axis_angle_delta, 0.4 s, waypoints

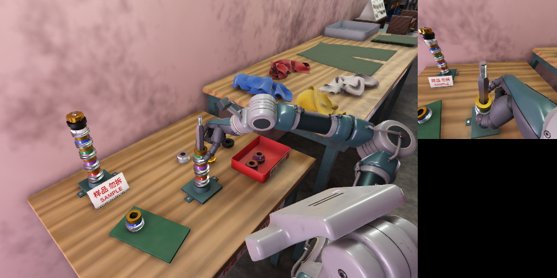R 475 -284 162, 29 48 -83, 86 -51 0, 37, tips 17 11 124, 16 83 126, 6 44 66, -10 41 58, -22 41 53. Camera 96 197 619, 49 -66 -56, -81 -59 -1

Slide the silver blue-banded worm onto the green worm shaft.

position: 0.2 0.3 14.5; rotation: 0.28 -0.63 -0.72 0.7; gripper: 4.0; thumb: -0.1 -0.2 0.0; index: 0.0 0.1 0.0; middle: 0.0 0.0 0.8; ring: 0.0 -0.1 0.7; little: 0.1 -0.1 0.6
